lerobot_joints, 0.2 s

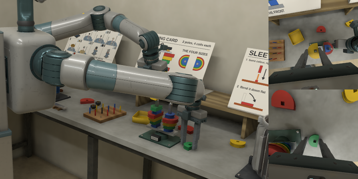R joints 86 52 -100 93 -94 76 -143, 628 -372 17, 0 0 -100, 7 -100 0, 54. L joints 108 -12 -101 82 93 -83 -72, 572 -194 206, 28 8 -96, 26 -96 0, 46. Torso joints 674. Base. Camera -483 -1404 707, 58 76 -29, 80 -60 5
{"right_j1.pos": 85.6, "right_j2.pos": 52.3, "right_j3.pos": -100.4, "right_j4.pos": 92.8, "right_j5.pos": -93.8, "right_j6.pos": 76.4, "right_j7.pos": -143.0, "right_grip.pos": 42, "left_j1.pos": 108.1, "left_j2.pos": -11.7, "left_j3.pos": -100.9, "left_j4.pos": 82.4, "left_j5.pos": 93.1, "left_j6.pos": -83.4, "left_j7.pos": -71.7, "left_grip.pos": 36, "t1.pos": 674.4, "forward.pos": 0.0, "left.pos": 0.0, "turn_left.pos": 0.0}

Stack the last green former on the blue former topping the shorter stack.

{"right_j1.pos": 85.4, "right_j2.pos": 52.1, "right_j3.pos": -100.4, "right_j4.pos": 92.5, "right_j5.pos": -93.7, "right_j6.pos": 76.3, "right_j7.pos": -143.2, "right_grip.pos": 12, "left_j1.pos": 106.0, "left_j2.pos": -11.9, "left_j3.pos": -102.5, "left_j4.pos": 82.9, "left_j5.pos": 91.2, "left_j6.pos": -81.9, "left_j7.pos": -70.5, "left_grip.pos": 29, "t1.pos": 674.4, "forward.pos": 0.1, "left.pos": 0.1, "turn_left.pos": 0.0}
